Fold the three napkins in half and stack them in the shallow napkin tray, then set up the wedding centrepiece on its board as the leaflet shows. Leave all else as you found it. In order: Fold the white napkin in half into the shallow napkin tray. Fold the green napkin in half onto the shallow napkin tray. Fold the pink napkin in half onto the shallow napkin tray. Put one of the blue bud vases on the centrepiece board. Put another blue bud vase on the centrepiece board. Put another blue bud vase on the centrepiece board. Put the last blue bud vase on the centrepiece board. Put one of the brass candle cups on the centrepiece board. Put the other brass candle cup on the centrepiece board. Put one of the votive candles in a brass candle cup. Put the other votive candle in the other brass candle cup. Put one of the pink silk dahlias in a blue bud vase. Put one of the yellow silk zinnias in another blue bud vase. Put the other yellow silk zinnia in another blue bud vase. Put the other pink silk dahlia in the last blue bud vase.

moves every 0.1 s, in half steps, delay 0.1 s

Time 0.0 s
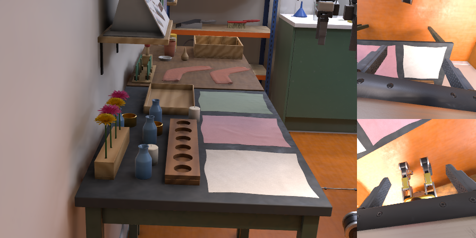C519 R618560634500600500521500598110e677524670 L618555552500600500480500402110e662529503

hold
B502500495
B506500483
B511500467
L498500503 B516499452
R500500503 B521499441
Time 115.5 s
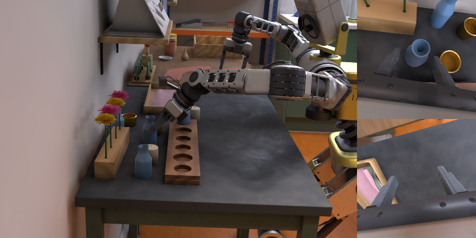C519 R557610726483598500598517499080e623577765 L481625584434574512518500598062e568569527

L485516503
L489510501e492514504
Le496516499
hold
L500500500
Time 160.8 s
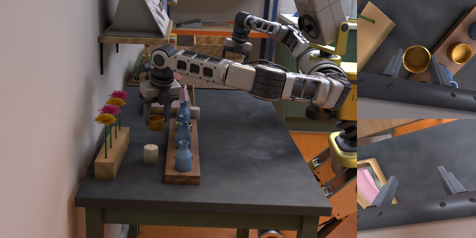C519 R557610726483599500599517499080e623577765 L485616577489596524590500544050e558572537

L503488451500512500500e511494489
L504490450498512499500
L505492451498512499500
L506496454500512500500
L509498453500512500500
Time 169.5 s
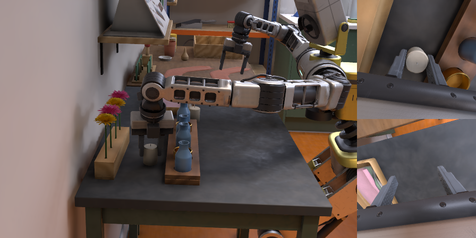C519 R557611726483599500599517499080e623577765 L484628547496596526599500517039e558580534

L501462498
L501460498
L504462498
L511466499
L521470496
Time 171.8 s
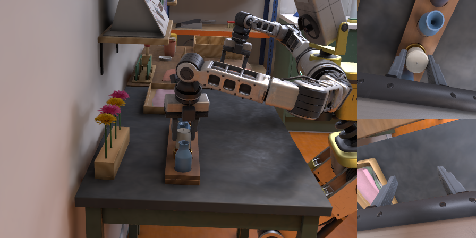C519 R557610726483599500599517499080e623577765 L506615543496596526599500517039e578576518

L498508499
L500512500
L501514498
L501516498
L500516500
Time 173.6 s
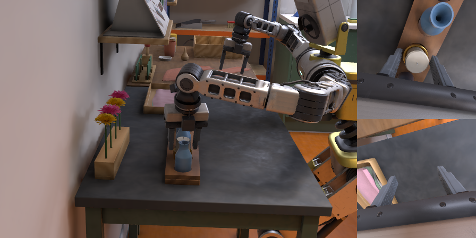C519 R557610726483599500599517499080e623577765 L506622543496596526599500517056e579579517

L502468491
L501462488
L501456488
L503456490
L509462502
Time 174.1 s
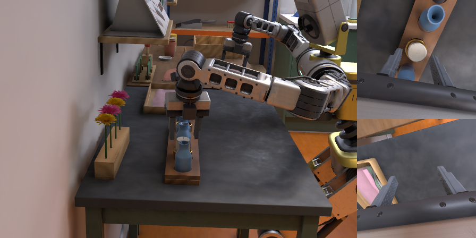C519 R557610726483599500599517499080e623577765 L507612540495596526598500517056e579576517

L518472519
L531478545
L539482564
L539486574498500499500e511492496
L532492579e504486501
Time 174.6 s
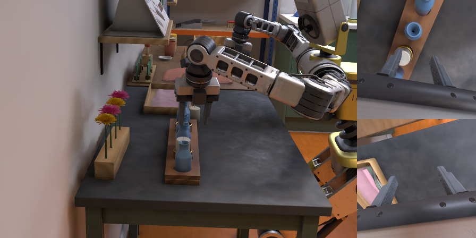C519 R557610726483599500599517499080e623577765 L514605551495596526598500517056e581575516

L524496577e492488507
L516500574500500500500
L511502570
L510502571
L509502573503498500500
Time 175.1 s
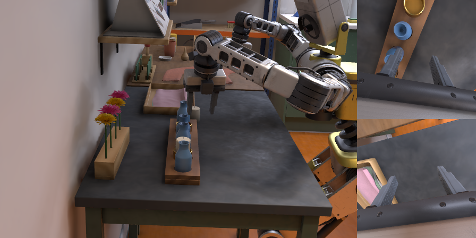C519 R557610726483599500599517499080e623577765 L519605571495597525598500517056e579572518

L508502575
L506502573500498500500
L505502575
L505504575500498500500e470478532
L503504574500498500503e470476535
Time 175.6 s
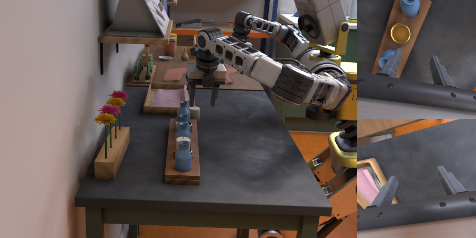C519 R557611726483599500599517499080e623577765 L520605591495597525598500519056e571569524

L502502572e468480538
L502504572e466486540
L501506574e467486543
L501506574e469484547
L496510576
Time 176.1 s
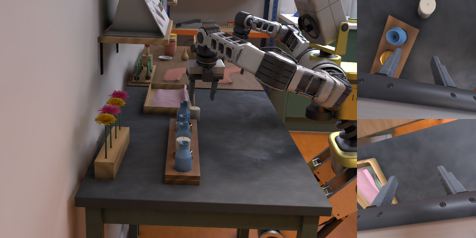C519 R557610726483598500598517499080e623577765 L521607611495597524598500520059e562564535

L494516579
L491520577
L490524568
L489530553
L490538538
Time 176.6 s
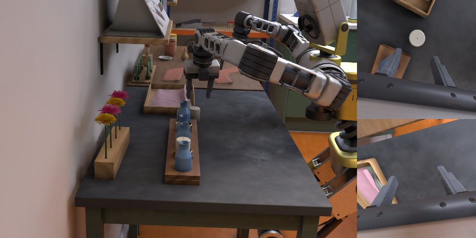C519 R557610726483598500598517499080e623577765 L519612630495597524598500520059e553562550

L492540524
L493538515
L497524508
hold
hold
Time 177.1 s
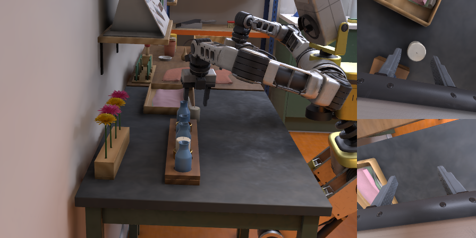C519 R557611726483599500599517499080e623577765 L517620635495597525598500520059e549566556

hold
L499504502
L498512503
L496522505503498500500
L496526505e498504503
L498528506e495506506
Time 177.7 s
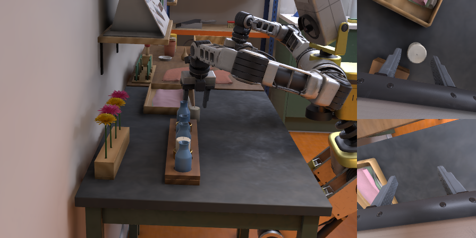C519 R557611726483599500598517499080e623577765 L517623636495597525598500520059e549567556

L497528508e494510508
L498524506
L499516504
hold
hold
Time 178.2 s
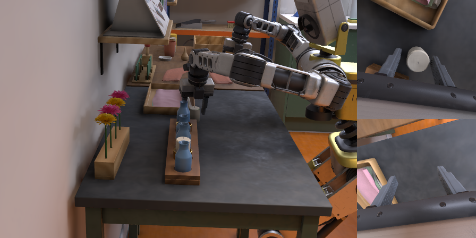C519 R557611726483599500599517499080e623577765 L516629637495596526598500521059e548569557

hold
L500500500500500500494
hold
L500500500500500500494
hold
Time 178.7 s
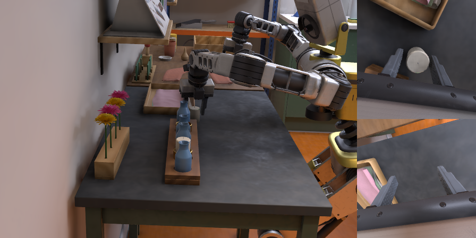C519 R557610726483599500598517499080e623577765 L516629637495596526598500521047e548569557

L500500500500500500494
hold
L498500499500500500494
hold
hold
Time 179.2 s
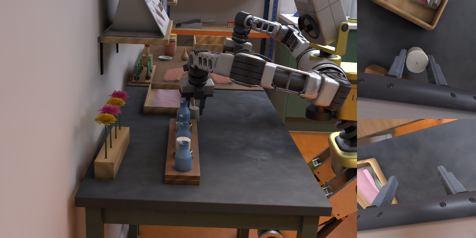C519 R557610726483599500598517499080e623577765 L516629637495596526598500521039e548569557

hold
L500500500500500500494
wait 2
L504488498
L510474497
L515462494
L519460489
L521466483
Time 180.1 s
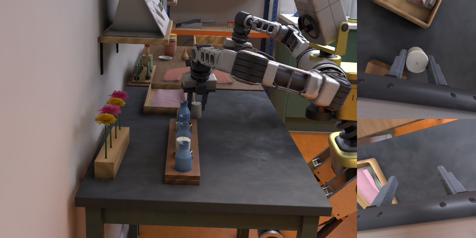C519 R557611726483599500599517499080e623577765 L518623636495596526598500521039e549567556

L523474474
L521478463
L523480452500502500500
L520482445
L514484443500502500500
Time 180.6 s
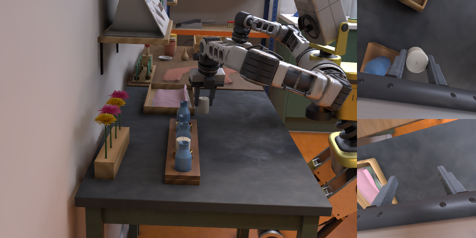C519 R557611726483599500599517499080e623577765 L524617627494596526598500520039e554564547

L505488445
L498490448498502499500
L491492447498502499500e524504466
L486494446500502500500e526504467
L485494445500502500500
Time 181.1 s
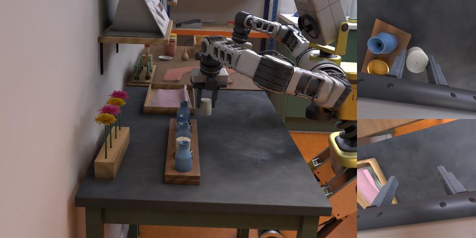C519 R557610726483598500598517499080e623577765 L524614612495596526598500518039e561566536

L483494446
L484496452
L481500460
L467500467
L454502474
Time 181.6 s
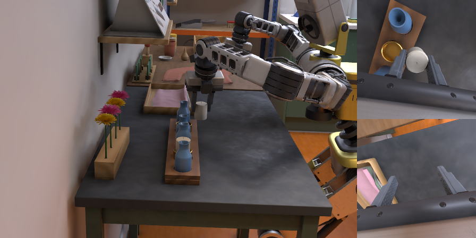C519 R557610726483598500598517499080e623577765 L519613599495596526598500518039e566569529

L451504485
L455506493
L462508496
L471508498
L486504499
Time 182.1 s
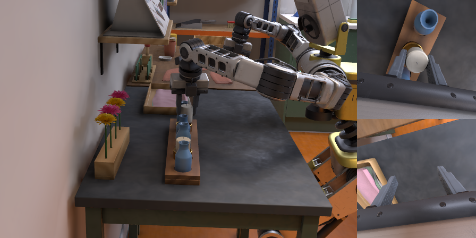C519 R557610726483598500598517499080e623577765 L508615596496596526598500518039e563570532

hold
L500500500
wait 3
L502502501
L502504501
L500504500
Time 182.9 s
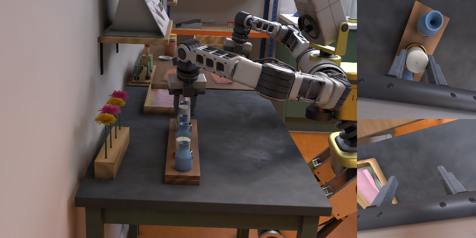C519 R557610726483599500599517499080e623577765 L507615596495596526598500518039e562570533

L500508500
L500512500
L500516500
L500516500
L500516500
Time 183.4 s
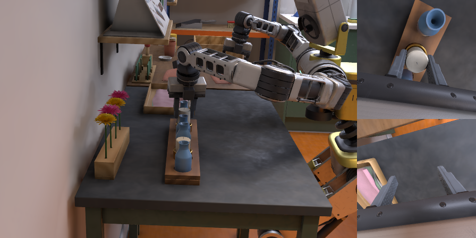C519 R557610726483599500599517499080e623577765 L507618596495596526598500518039e562571533

L500514500
L500512500e500498500
L500508500
hold
hold
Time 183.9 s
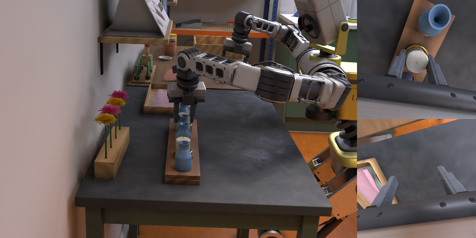C519 R557610726483598500598517499080e623577765 L507621596495596526598500518039e562572532

L500502500500502500517
hold
L500502500500500500500
L500500500
hold
hold
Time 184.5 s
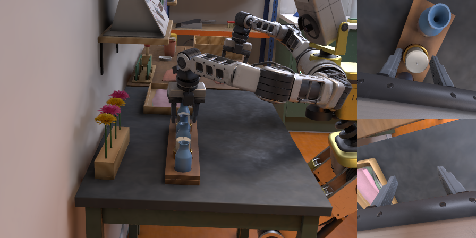C519 R557611726483599500599517499080e623577765 L507622596495596526599500517056e562572532

L500490497
L501478493
L502466491
L503460490
L501456488
L501458488500500500497
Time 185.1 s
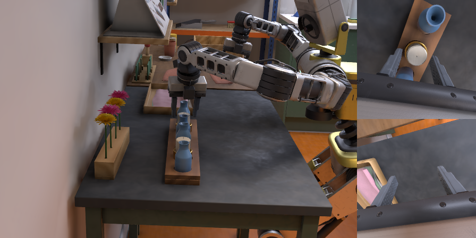C519 R557611726483599500599517499080e623577765 L507615594495596526599500517056e563570532

L499466489502496501500
L496478489504492501500
L489484491509484502500
L486484492510478503496
L483484492513474505500
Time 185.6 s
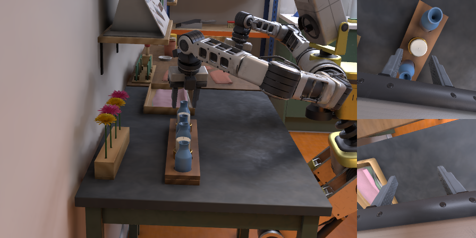C519 R557610726483599500599517499080e623577765 L506607591493595529597500523053e565569530

L482488494515470507500
L481490492517466508500
L481492492517466508496e523500480
L479494491515468507500e522502482
L481496492515470507500
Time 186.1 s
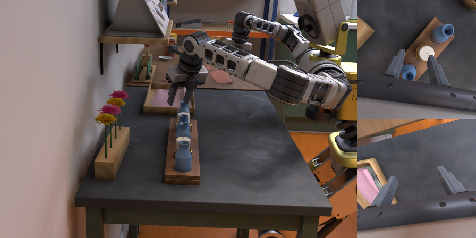C519 R557611726483599500599517499080e623577765 L501604589477590538587501550045e570570525

L479496491513472510500
L479496491509474512496
L479498488509474512500
L479498488509474512500
L479498488507474513500
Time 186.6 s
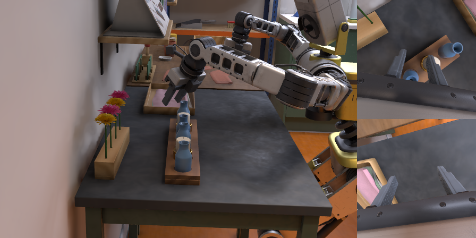C519 R557610726483599500598517499080e623577765 L496603587459583539571502571041e574572522

L477498490509474515496
L476500489510476513500
L476500489509476512500
L476498489507474513500
L476498489507474513497
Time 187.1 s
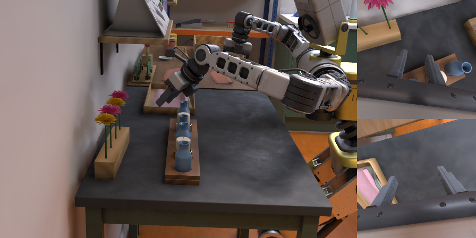C519 R557610726483599500599517499080e623577765 L489603584441574533552503586037e576573520

L473498489509476512500
L472498491509476512500
L472498491509476512500
L470500489507476513497
L463504489505474514500e486492512
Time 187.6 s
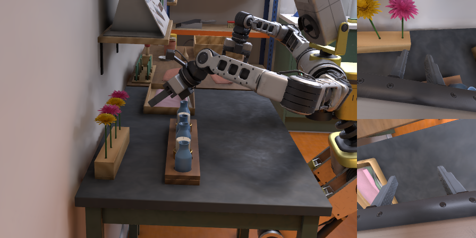C519 R557610726483599500598517499080e623577765 L482602581427564523530500595034e576574520

L455506490502474514500
L451506492502474514500
L451512492502474514500
L459508494503480512500
L472506496501486508500
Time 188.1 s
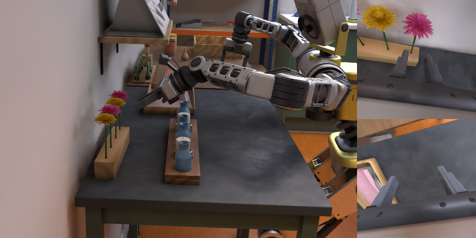C519 R557610726483598500598517499080e623577765 L470604578416553506507500600031e569574525

L486502499
hold
L500500500
hold
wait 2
L496502499500500500497
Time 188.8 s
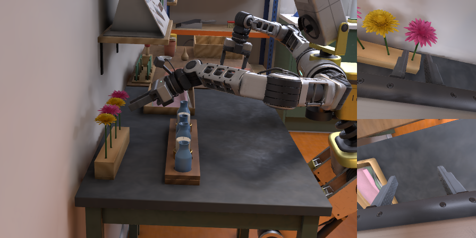C519 R557610726483599500598517499080e623577765 L467604578414550501501500600031e566574527

L490506500500500500495
L484510500
L477514500
L474516500
L472518501500500500496
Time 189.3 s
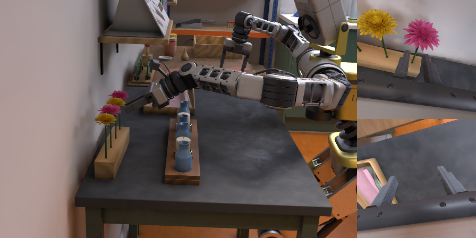C519 R557610726483598500598517499080e623577765 L462607577414550501501500600026e564575529

L473514502
L477514500
L483510499
L487506500
L493504499
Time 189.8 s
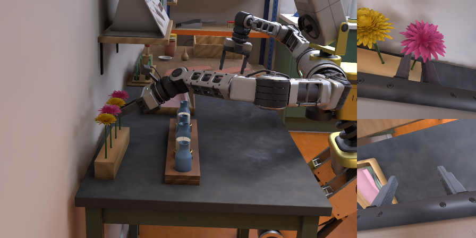C519 R557610726483599500598517499080e623577765 L456611577414550501501500600022e561577532

L497502500502500501497
hold
hold
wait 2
L500500500500500500494
hold
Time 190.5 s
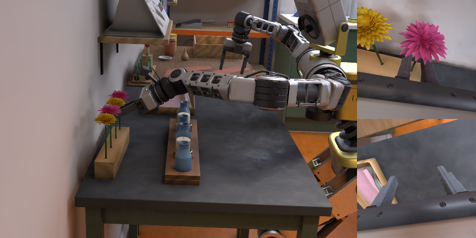C519 R557610726483599500599517499080e623577765 L456611578413550501501499600019e560577533

L500500500500500500496
hold
L500500500499500502497
hold
L500500500498500499497
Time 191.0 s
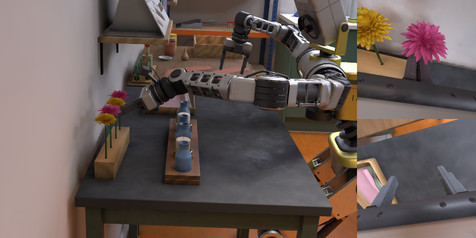C519 R557610726483599500599517499080e623577765 L456611578413549501501500600004e560577533

hold
hold
L500500500500500500504
hold
hold
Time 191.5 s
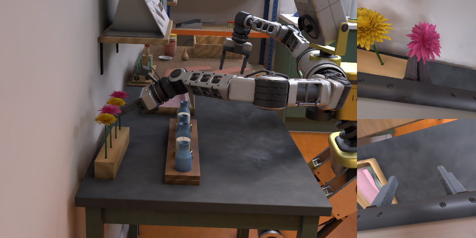C519 R557610726483599500599517499080e623577765 L456611578413550501501500600002e560577533

hold
hold
L500488500500500500507e502488501
L500476500
L500464500
L500460500
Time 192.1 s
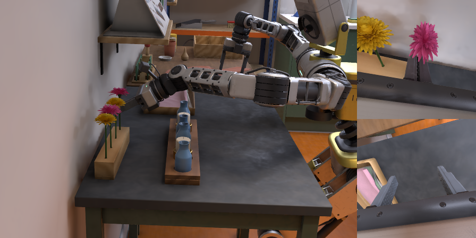C519 R557610726483598500598517499080e623577765 L456608578413550501501500600002e560575533

L500454500
L503450500
L509452502
L516456502
L526460505500502500500
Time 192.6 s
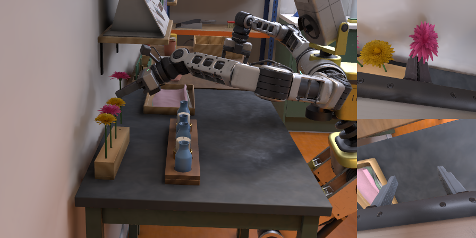C519 R557611726483599500599517499080e623577765 L457595578413550501501500600002e561571533

L537462508500504500500e520482485
L541468509500504500500e524482483
L544476509500504500500
L545484510500504500500
L545486510500504500500
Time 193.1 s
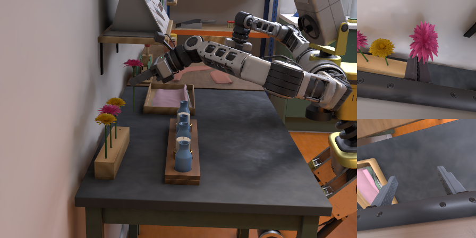C519 R557611726483599500599517499080e623577765 L467587580413550503504500600002e566567529

L547488509501504498500
L549490508501504498500
L554490509500504500500
L555492510500506500500
L553494511500506500500
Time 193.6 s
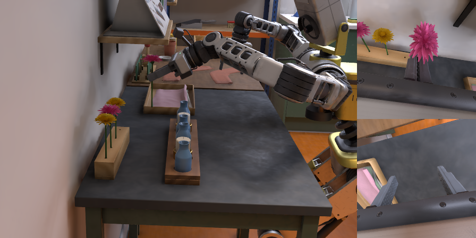C519 R557610726483599500599517499080e623577765 L481584583413549507508500600002e572568524

L551494512500506500500
L549494515e519494489
L544496519500504500500
L536498523498506499500
L530500526501506498500
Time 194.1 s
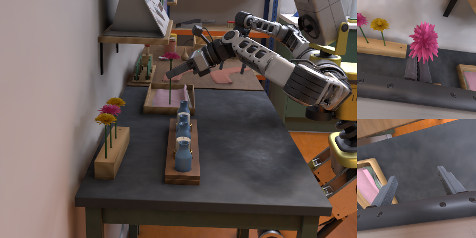C519 R557610726483598500598517499080e623577765 L494582587414549511513500599002e578568520

L527500534501506498500
L526502541500506500500
L525502545500506500500
L523502548500506500500
L520502549500506500500
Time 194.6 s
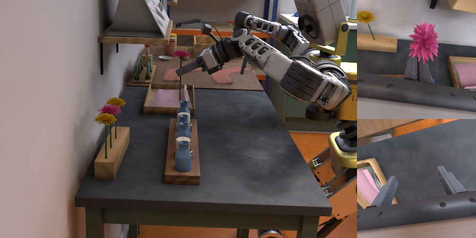C519 R557611726483599500599517499080e623577765 L501582597415550516518500598002e576566522

L516502548500506500500e482478524
L510504549500506500500
L506506548500506500500
L502506540500506500500
L501504528500504500500
